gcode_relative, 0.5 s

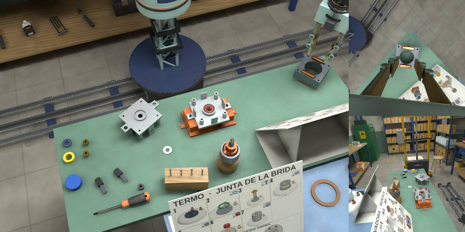R 741 433 150, 0 0 -100, 81 58 0, 58. Base. Camera 1534 -377 1286, -52 14 -85, 30 95 -3

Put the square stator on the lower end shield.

G91 G1 X0.3 Y0.2 Z-21.0 A0.0 B0.0 C0.0 S108.7
